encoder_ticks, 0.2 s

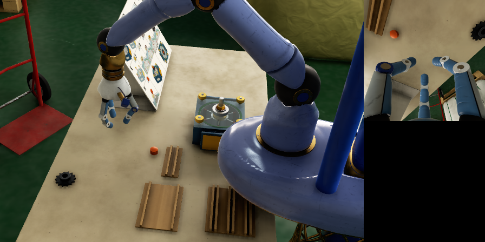R joints -22 39 -23 98 19 47 -23, 540 43 125, -1 0 -100, 97 24 -1, 38, tips 0 -27 146, 24 13 147, -23 14 147. Torso joints 591. Base. Camera 52 1045 980, 22 -76 -61, -95 -31 4
1796,2490,1786,3167,2268,2587,1783,38,0,-27,146,24,13,147,-23,14,147,591,0,0,2048

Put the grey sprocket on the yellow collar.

1749,2570,1790,3071,2296,2602,1838,38,0,-27,147,24,13,147,-24,14,147,591,0,0,2048
